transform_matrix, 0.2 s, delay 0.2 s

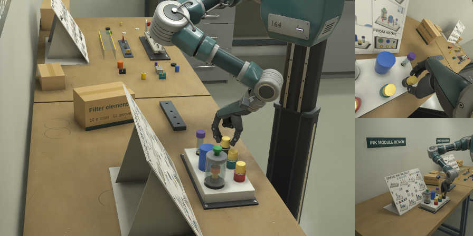R 314 -31 89, 1 1 -100, 6 -100 -1, 27, tips 15 26 124, 24 68 125, 6 68 126, -10 39 65, -21 39 59. Base. Camera 1503 671 803, -72 -54 -43, -61 79 5
matrix: 0.998 0.064 0.010 0.314 0.064 -0.998 0.006 -0.031 0.010 -0.005 -1.000 0.089; gripper: 0.027; thumb: 0.015 0.026 0.124; index: 0.024 0.068 0.125; middle: 0.006 0.068 0.126; ring: -0.010 0.039 0.065; little: -0.021 0.039 0.059
base: 0.000 0.000 0.000

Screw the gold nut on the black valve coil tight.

matrix: 0.668 0.744 0.006 0.312 0.744 -0.668 0.006 -0.031 0.008 0.001 -1.000 0.089; gripper: 0.017; thumb: 0.015 0.030 0.125; index: 0.024 0.063 0.125; middle: 0.006 0.063 0.125; ring: -0.010 0.040 0.066; little: -0.021 0.040 0.059
